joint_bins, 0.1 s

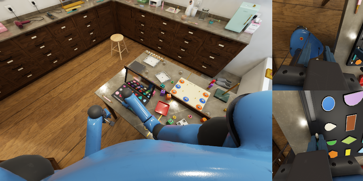R joints -29 10 91 0 -101 -11, 444 -13 26, 0 0 -100, 64 -77 0, 9. L joints -11 -15 129 0 -108 47, 348 161 94, 11 -3 -99, 57 -82 9, 37. Torso joints 763. Base. Camera 99 -13 825, 53 -10 -84, -18 -98 0

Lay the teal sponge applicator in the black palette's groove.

128 128 128 128 128 128 67 128 128 128 128 128 128 101 128 128 128 128
